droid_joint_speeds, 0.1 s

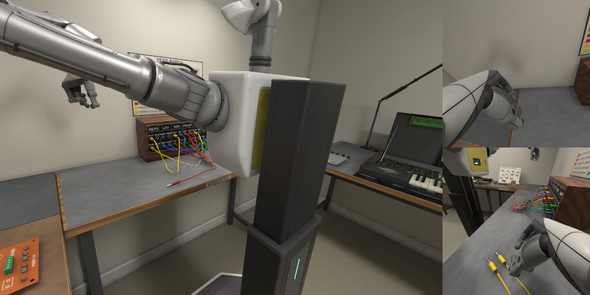R joints 70 64 -116 32 -20 106 72, 537 -527 104, -51 3 -86, 5 100 0, 5, tips 17 35 122, 18 67 124, 7 47 80, -11 44 72. L joints 104 108 -90 123 -97 65 -107, 504 376 334, 12 -23 -97, -89 -46 0, 5, tips 17 -36 122, 19 -66 124, 7 -47 80, -11 -44 71. Torso joints 749. Base. Camera -346 495 451, 70 -64 -32, -65 -75 6

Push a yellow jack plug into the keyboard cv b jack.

[-0.17, 0.18, -0.20, 0.27, 0.69, -0.57, 0.51, 0.95, 0.000, 0.000, 0.000, 0.000, 0.000, 0.000, 0.000, 0.000, 0.000, 0.000, 0.000, 0.000, 0.00, 0.00, 0.00, -0.01, 0.01, 0.00, -0.01, 0.95, 0.000, 0.000, 0.000, 0.000, 0.000, 0.000, 0.000, 0.000, 0.000, 0.000, 0.000, 0.000, -0.003, 0.000, 0.000, 0.00]
